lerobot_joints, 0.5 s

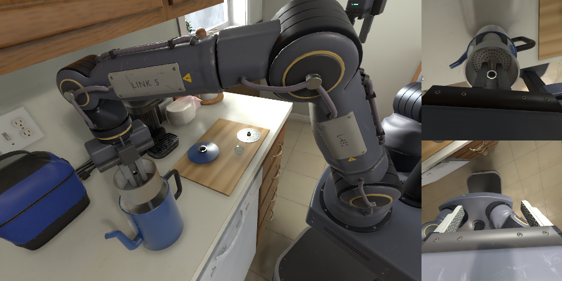R joints -53 -3 -7 94 -14 103 45, 268 -115 345, 0 0 -100, 0 -100 0, 110. L joints 40 17 0 65 -15 85 -40, 374 573 215, 0 0 -100, 0 -100 0, 15. Torso joints 547. Base. Camera 2 613 549, 65 -44 -62, -62 -77 -11
{"right_j1.pos": -53.3, "right_j2.pos": -2.7, "right_j3.pos": -7.3, "right_j4.pos": 93.8, "right_j5.pos": -14.5, "right_j6.pos": 103.2, "right_j7.pos": 44.6, "right_grip.pos": 100, "left_j1.pos": 39.6, "left_j2.pos": 16.8, "left_j3.pos": -0.4, "left_j4.pos": 65.3, "left_j5.pos": -15.2, "left_j6.pos": 84.8, "left_j7.pos": -40.3, "left_grip.pos": 14, "t1.pos": 547.4, "forward.pos": 0.0, "left.pos": 0.0, "turn_left.pos": 0.0}

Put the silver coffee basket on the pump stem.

{"right_j1.pos": -53.3, "right_j2.pos": -2.7, "right_j3.pos": -7.3, "right_j4.pos": 93.8, "right_j5.pos": -14.5, "right_j6.pos": 103.2, "right_j7.pos": 44.6, "right_grip.pos": 100, "left_j1.pos": 40.0, "left_j2.pos": 17.3, "left_j3.pos": -0.6, "left_j4.pos": 67.3, "left_j5.pos": -15.1, "left_j6.pos": 82.3, "left_j7.pos": -40.2, "left_grip.pos": 0, "t1.pos": 547.4, "forward.pos": 0.0, "left.pos": 0.1, "turn_left.pos": 0.0}
